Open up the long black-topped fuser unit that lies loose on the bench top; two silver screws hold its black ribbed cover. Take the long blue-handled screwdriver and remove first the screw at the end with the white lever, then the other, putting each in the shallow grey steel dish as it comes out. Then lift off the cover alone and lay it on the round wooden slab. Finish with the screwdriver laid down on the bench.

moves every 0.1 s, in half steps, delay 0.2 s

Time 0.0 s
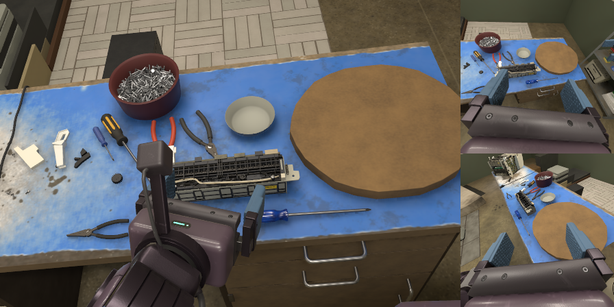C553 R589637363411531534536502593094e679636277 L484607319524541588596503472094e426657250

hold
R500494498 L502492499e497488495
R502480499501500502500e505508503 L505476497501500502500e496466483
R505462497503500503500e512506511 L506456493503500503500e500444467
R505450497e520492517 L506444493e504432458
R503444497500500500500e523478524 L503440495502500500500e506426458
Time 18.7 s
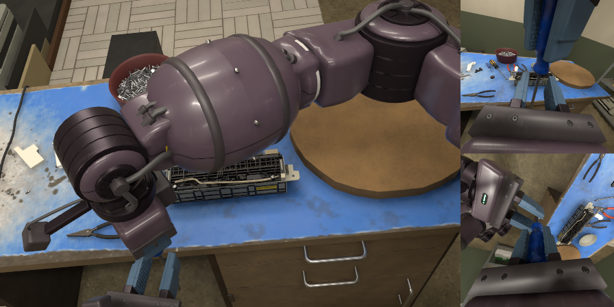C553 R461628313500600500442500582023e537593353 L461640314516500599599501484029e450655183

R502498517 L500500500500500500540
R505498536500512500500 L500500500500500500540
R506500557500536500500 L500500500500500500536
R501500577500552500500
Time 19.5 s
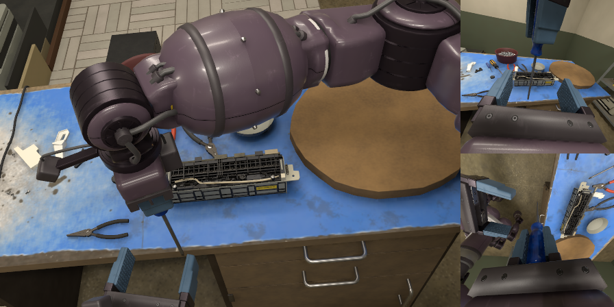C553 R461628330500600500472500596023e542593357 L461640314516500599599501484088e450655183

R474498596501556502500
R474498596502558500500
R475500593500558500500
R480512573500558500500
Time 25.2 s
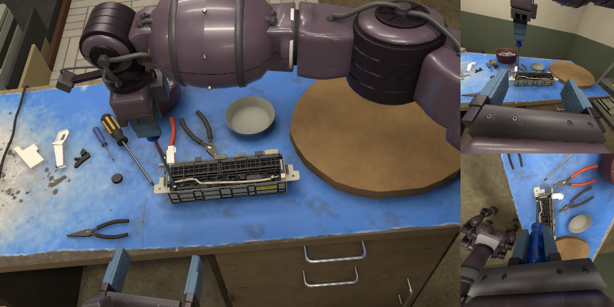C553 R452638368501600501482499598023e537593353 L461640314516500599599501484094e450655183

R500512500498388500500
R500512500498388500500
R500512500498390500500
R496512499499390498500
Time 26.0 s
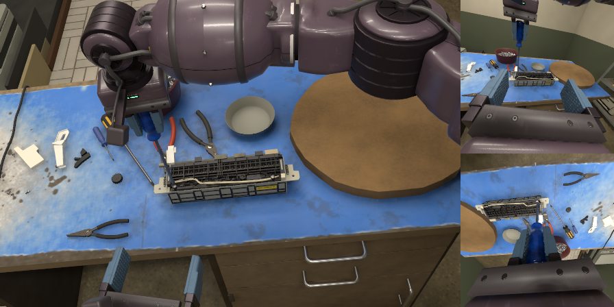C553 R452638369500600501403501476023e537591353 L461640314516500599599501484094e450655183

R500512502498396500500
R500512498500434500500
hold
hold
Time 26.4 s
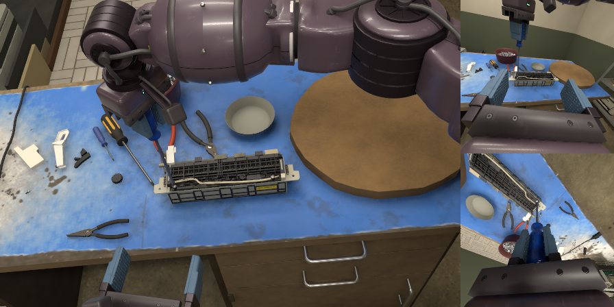C553 R452638369500600500442500419023e536591353 L461640314516500599599501484094e450655183

hold
R500502500
R500494502498504500500
R500492502498542500500
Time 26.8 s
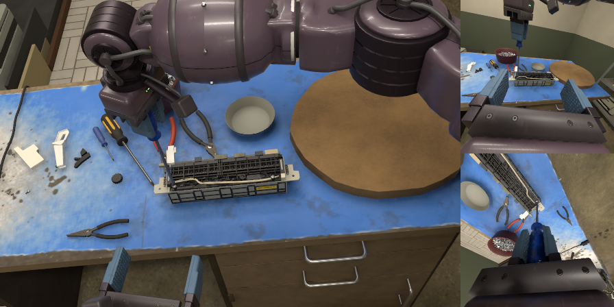C553 R452638369500600501458501409023e537590353 L461640314516500599599501484094e450655183

R500494498500584500500e499506498
R500500498500604500500
R499504498500608500500
R500502500500608500500
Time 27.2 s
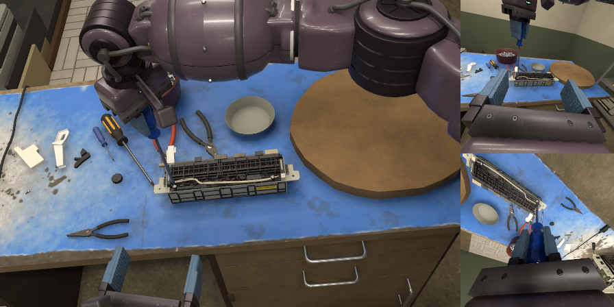C553 R452637369500600500425500434023e537591353 L461639314516500599599501484094e450655183

R504500499500608502500
R504500501500608502500
R500502502498608500500
R498502500498608500500
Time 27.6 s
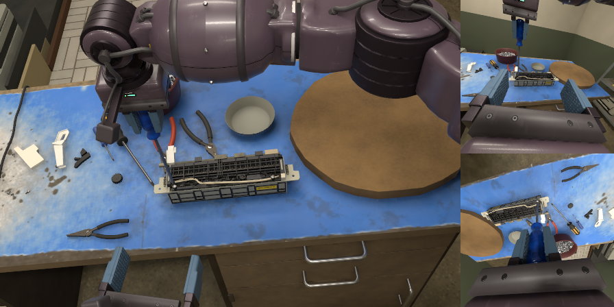C553 R452637369500600501400500509023e537591353 L461639314516500599599501484094e450655183

R499500498500608500500
R502500500500608500500
R500502498500608500500
R499502498500608500500
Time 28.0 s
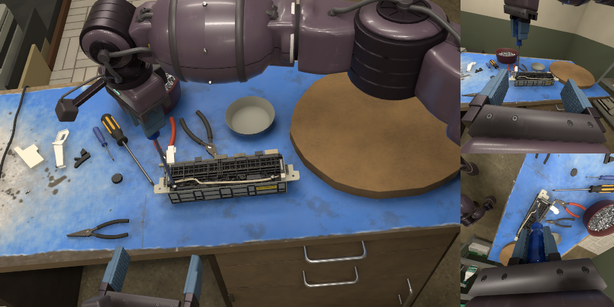C553 R452637369500600500431500572023e537592353 L461640314516500599599501484094e450655183

R498500500500608500500
R500500500500608500500
R500500500500608500500e504512501
R502500500500608502500
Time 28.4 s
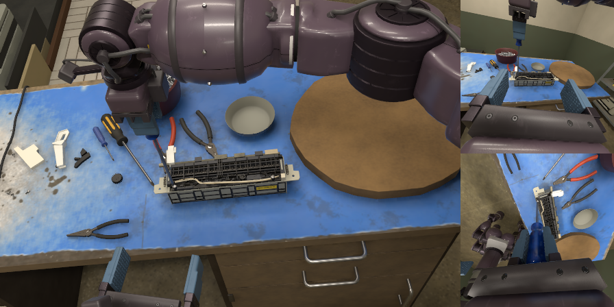C553 R452637368501600500505500600023e537592353 L461640314516500599599501484094e450655183

R498502500500608500500
R500498500500610500500
R499500498500608500500
R500502500500608500500
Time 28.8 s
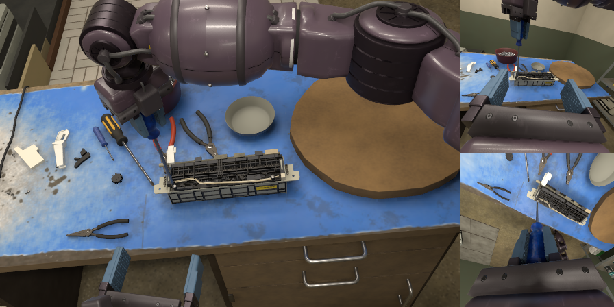C553 R452638369500600500576500565023e537594353 L461640314516500599599501484094e450656183

R500502500500608500500
R498500500500608500500
R498500500500608500500
R498500500500608500500
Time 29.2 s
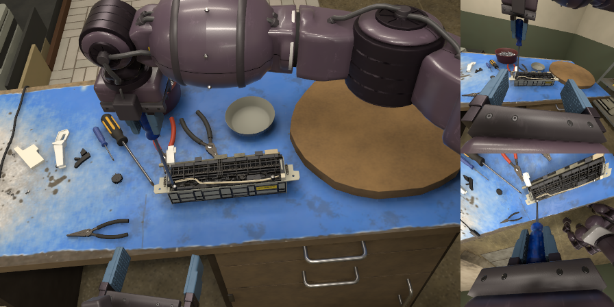C553 R452638368500600500599500490023e537595353 L461640314516500599599501484094e450656183

R504500501500608502500
R504500501500608502500
R500500500500602500500e498512493
R498502500500564500500
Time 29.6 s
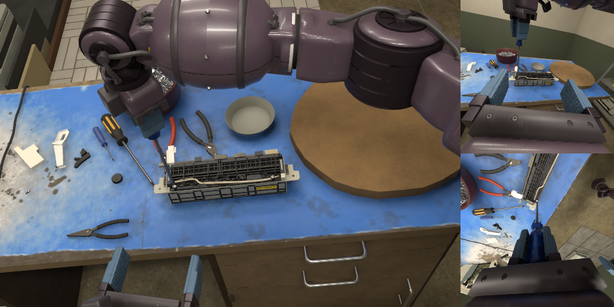C553 R452638368500600501553501415023e537596353 L460640314516500599599501484094e450655183

R500506498
R501510502
R499512504498500500500
hold
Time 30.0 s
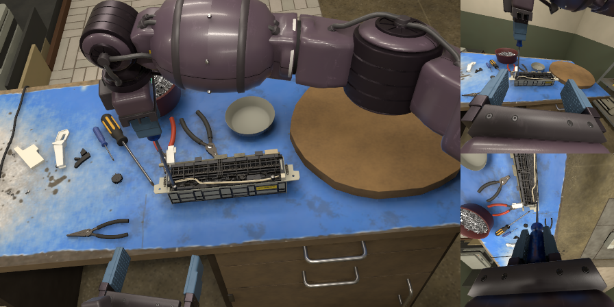C553 R452638368500600501517501401023e537598352 L461640314516500599599501484094e450655183

R500512500500500500500
hold
hold
R500512500500454500500
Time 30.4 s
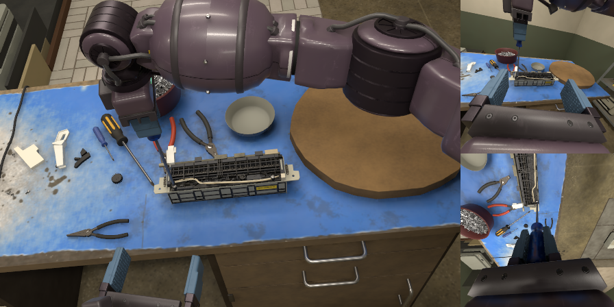C553 R452638368500600501517500401023e536598352 L461640314516500599599501484094e450655183

R500512500500408500500
R502512499500392500500
R499512498500390498500
R499512498500388498500
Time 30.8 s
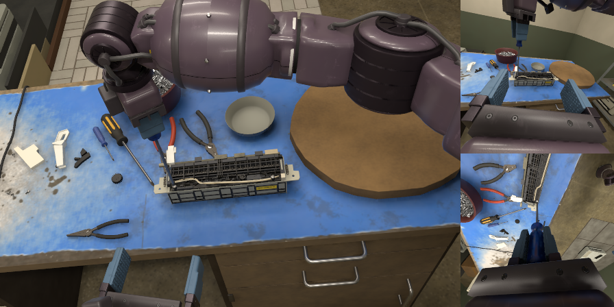C553 R452638368500600501555501417023e536597352 L461640314516500599599501484094e450655183

R496512501499388498500
R500512502498388500500
R500512498500388500500
R500512498500388500500
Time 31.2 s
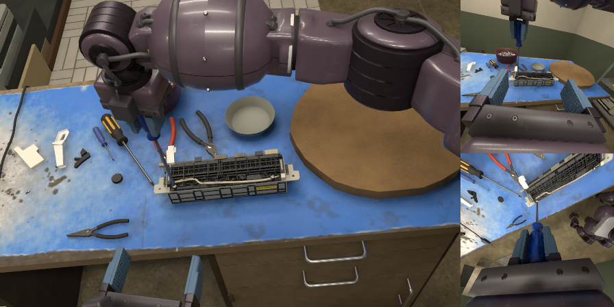C553 R451638368501600500598499482023e536595352 L461640314516500599599501484094e450655183

R500512498500388500500
R500512500498388500500
R500512500498388500500
R500512500498388500500
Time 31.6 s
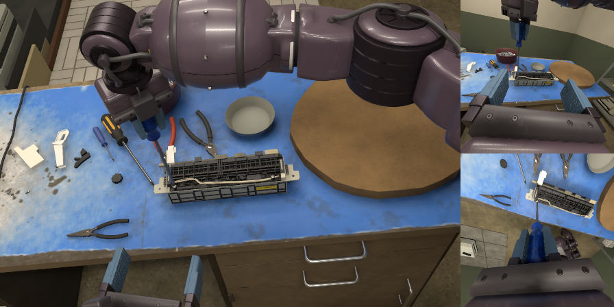C553 R452638368501600501580499560023e537594353 L461640314516500599599501484094e450655183

R500512500498388500500
R500512500498388500500
R500512500498388500500
R500512500498388500500
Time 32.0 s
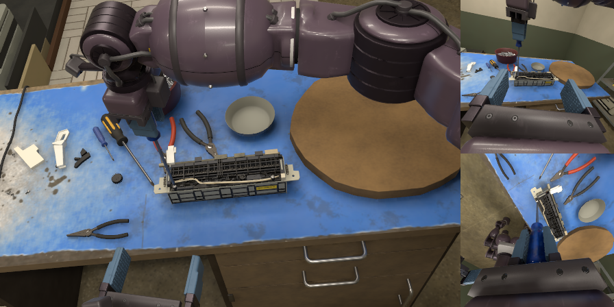C553 R452638368501600501512499599023e537593353 L461640314516500599599501484094e450655183

R500512500498388500500
R500512500498388500500
R500512500498388500500
R500512500498388500500
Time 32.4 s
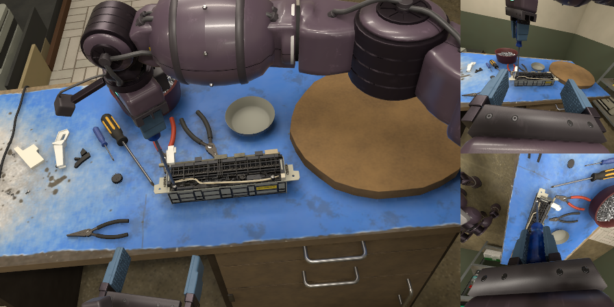C553 R452638369500600501444499583023e537592353 L461640314516500599599501484094e450655183

R500512502498388500500
R500512502498388500500e500510498
R497512497500388498500
R497512497500388498500
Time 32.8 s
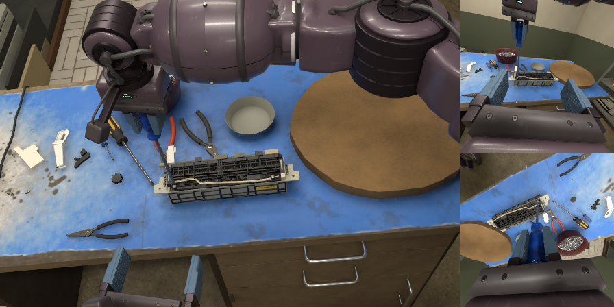C553 R452638369500600500400500507023e537591353 L461640314516500599599501484094e450655183

R500512502498388500500
R500512500498388500500
R502512499500396500500
R500512498500434500500
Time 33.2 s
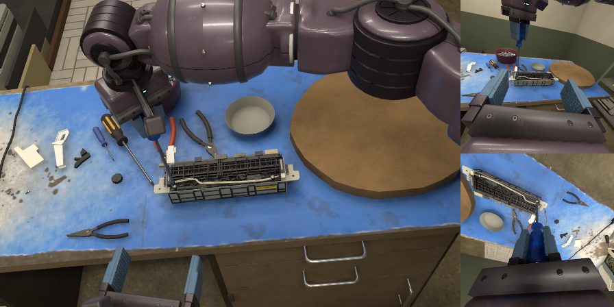C553 R452638369500600501420501440023e537591353 L461640314516500599599501484094e450655183

R500512502498474500500
hold
hold
R500502500
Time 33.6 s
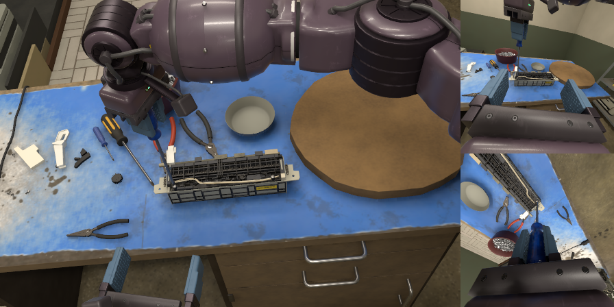C553 R452638369500600500458500409023e537591353 L461640314516500599599501484094e450655183

R500494498500504500500
R500492498500542500500
R500494498500584500500
R500498498500604500500
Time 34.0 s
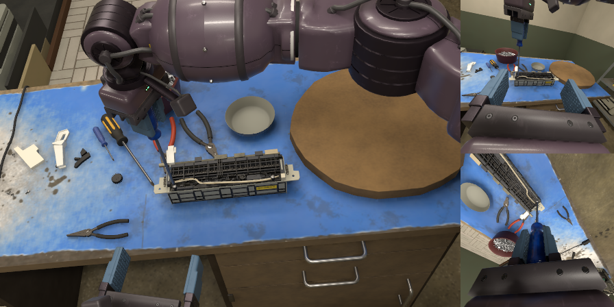C553 R452638369500600500456500410023e537591353 L460640314516500599599501484094e450655183

R500502500500608500500
R498502500500608500500
R501502502498608501500
R502500499500608502500
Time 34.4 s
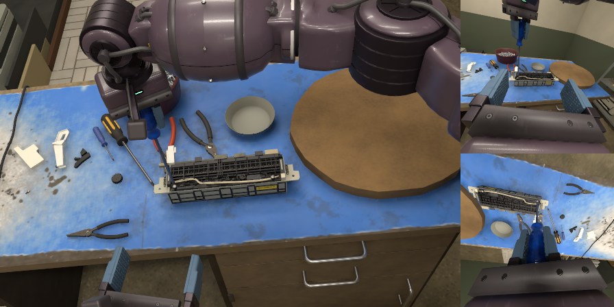C553 R452637369500600501405501469023e537590353 L461640314516500599599501484094e450655183

R500502498500608500500
R499502498500608500500e499510498
R499500498500608500500
R500502500500608500500
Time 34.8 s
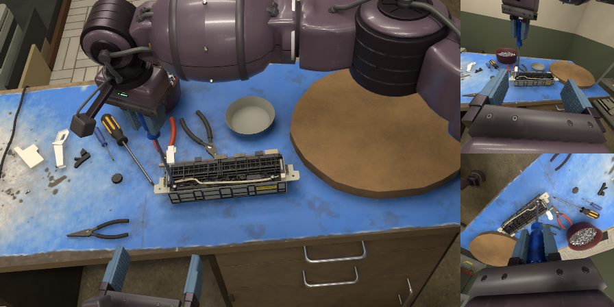C553 R452637368500600500412500548023e537591353 L461639314516500599599501484094e450655183

R504500501500608502500
R502502499500608502500
R500502500500608500500
R498500501498608500500
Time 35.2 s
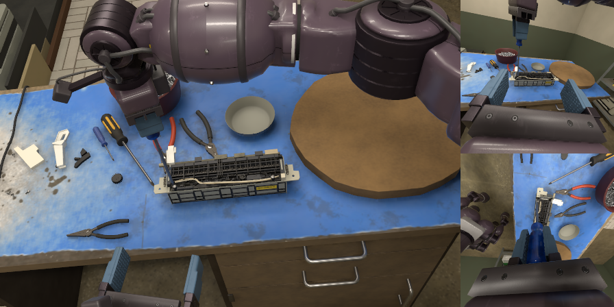C553 R452637368500600500474499597023e537592353 L461640314516500599599501484094e450655183

R496500499500608500500
R498500500500608500500
R498500500500608500500
R502500500500608502500
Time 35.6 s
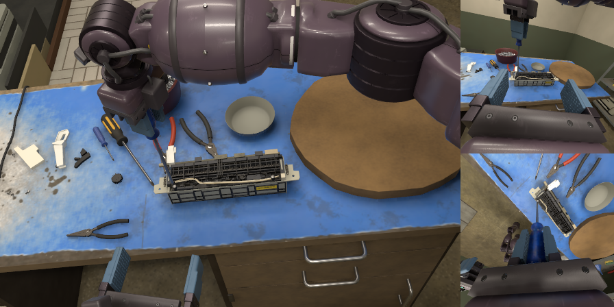C553 R452637368500600500553499585023e537593353 L461640314516500599599501484094e450655183

R500500500500608500500e502512499
R500500500500608500500
R499502498500608500500
R500500500500608500500
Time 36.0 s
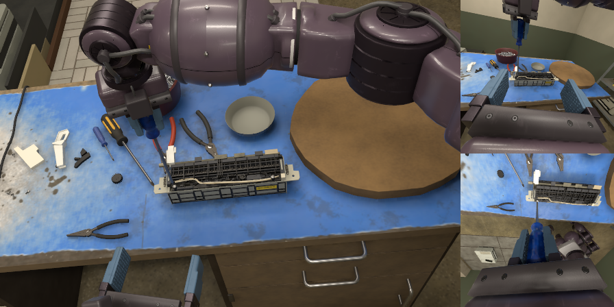C553 R452637368500600500598500520023e537594353 L461640314516500599599501484094e450655183

R500500500500610500500
R498502500500610500500
R502502500500608502500
R501500502500608502500
